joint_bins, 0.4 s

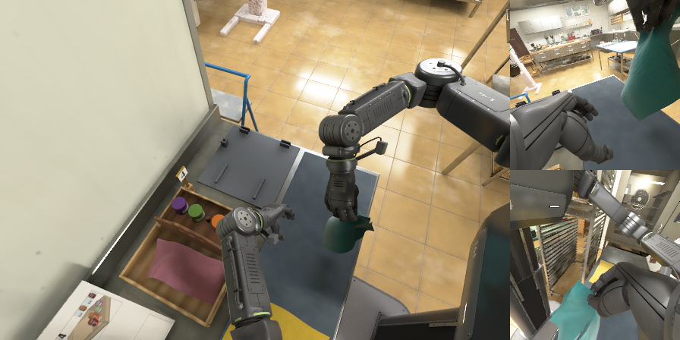R joints 73 48 -79 116 120 -72 -24, 329 -75 268, -48 -5 -87, -9 100 0, 0, tips 14 39 101, 17 50 105, 3 46 104, -11 43 102, -23 45 92. L joints 61 20 -76 69 108 -70 -38, 465 -13 135, -48 -5 -88, -10 99 0, 53, tips 12 -7 105, 18 -72 106, 3 -72 106, -11 -73 103, -24 -75 91. Torso joints 892. Base. Camera 391 239 857, 29 -44 -85, -86 -51 -3

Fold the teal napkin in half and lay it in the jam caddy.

128 126 128 126 129 128 128 0 128 128 128 128 128 128 128 128 128 128 128 128 128 128 128 127 129 128 126 129 125 126 190 128 128 128 128 128 128 128 128 128 128 128 128 128 128 128 128 128 128 128
